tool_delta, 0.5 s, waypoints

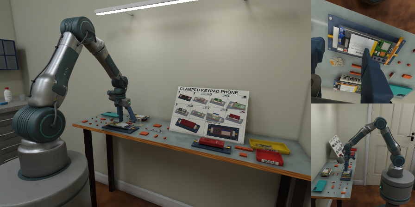R -215 350 1078, 0 100 7, -90 -3 43, 85. Base. Camera 405, 0 22 98, 100 -1 0

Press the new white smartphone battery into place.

R507493509504508500500
